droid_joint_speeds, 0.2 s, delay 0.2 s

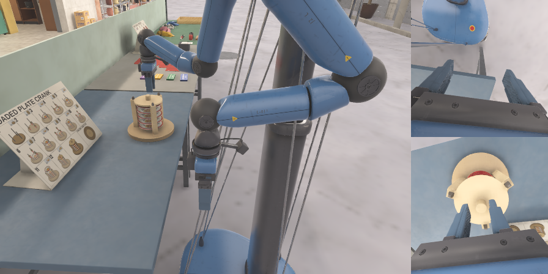R joints 35 7 100 0 -106 -34, 410 -441 228, 1 0 -100, 1 100 0, 37. L joints 0 -54 134 0 -80 0, 115 216 190, 0 0 -100, 0 100 0, 94. Torso joints 844. Base. Camera 90 778 681, 4 -86 -50, -100 -6 1

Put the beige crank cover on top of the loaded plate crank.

[0.51, -0.49, 0.51, -0.02, -0.05, -0.53, 0.34, -0.01, 0.02, -0.01, 0.00, -0.03, 0.01, 0.00, 0.000, 0.000, 0.000, 0.00]
